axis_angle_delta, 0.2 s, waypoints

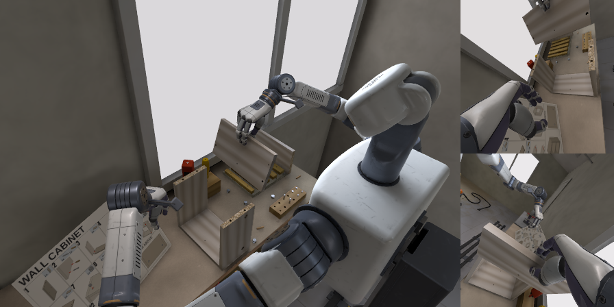R 485 -85 397, 1 35 -94, 5 93 35, 10, tips 15 35 124, 23 60 125, 7 60 125, -10 43 56, -22 42 51. L 461 283 318, 0 0 -100, -64 77 0, 36, tips 15 -21 124, 24 -73 126, 7 -73 125, -10 -40 66, -22 -39 59. Base. Camera -71 545 1031, 54 -55 -64, -69 -73 4

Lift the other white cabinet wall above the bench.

right position: -0.2 2.7 -1.2; rotation: 0.96 -0.07 0.27 10.3; gripper: 0.0; thumb: 0.2 2.6 -1.1; index: -0.2 -1.3 -0.5; middle: -0.1 -1.3 -0.7; ring: 0.0 0.0 0.0; little: 0.0 0.0 0.0
left position: -0.1 0.0 0.0; rotation: -0.59 0.04 0.81 0.5; gripper: 3.7; thumb: 0.0 0.1 0.0; middle: 0.0 0.0 0.0; ring: 0.0 0.0 0.0; little: 0.1 0.0 -0.1
base: 0.0 -0.1 0.0
